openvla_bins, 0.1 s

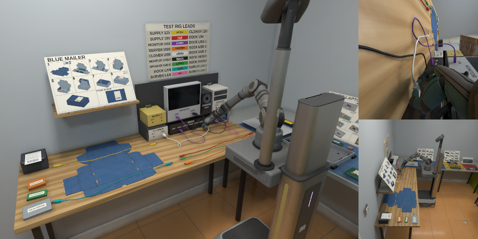R 188 51 1717, -28 56 78, -86 21 -46, 5, tips 14 27 91, 17 50 93, 6 38 52. Base. Camera 753, -1 -92 -40

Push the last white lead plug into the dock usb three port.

127 127 130 127 129 130 0 128 128 128 128 128 128 128 128 128 128 128 128
